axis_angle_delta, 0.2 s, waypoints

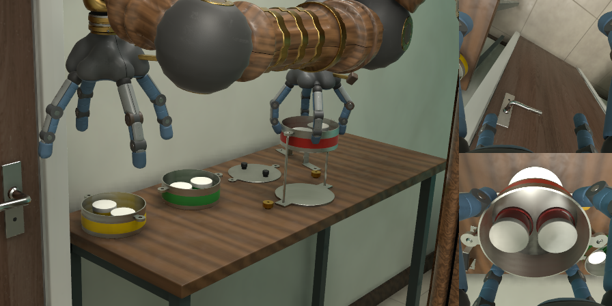R 476 -216 182, 0 0 -100, 73 69 0, 135, tips 0 -78 179, 76 -1 179, 0 77 179, -79 -1 179. L 414 501 322, 0 0 -100, -96 29 0, 195, tips 0 110 179, 110 0 179, 0 -110 179, -110 0 179. Camera -506 1327 711, 59 -74 -32, -77 -63 4

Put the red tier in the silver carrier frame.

right position: -0.1 0.0 -1.9; rotation: -0.69 0.28 -0.67 0.1; gripper: 12.0; thumb: 0.0 3.5 -0.6; index: -5.4 -0.1 -1.5; middle: -0.1 -5.3 -1.4; ring: 5.6 0.0 -1.4
left position: 0.0 0.0 0.0; index: 0.0 0.0 0.0; ring: 0.0 0.0 0.0
